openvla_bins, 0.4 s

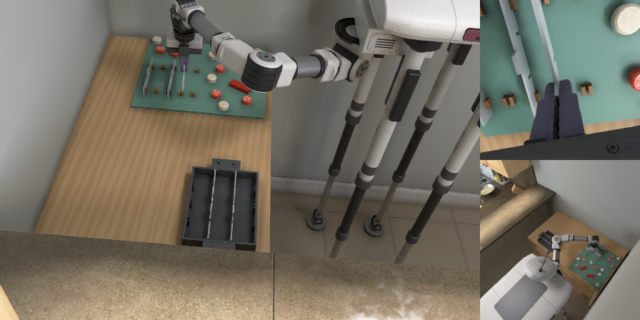R -183 -305 1681, -8 67 74, 100 4 7, 2. Base. Camera 1140, 8 -67 -74

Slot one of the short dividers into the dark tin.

146 179 81 132 96 95 0 128 128 128
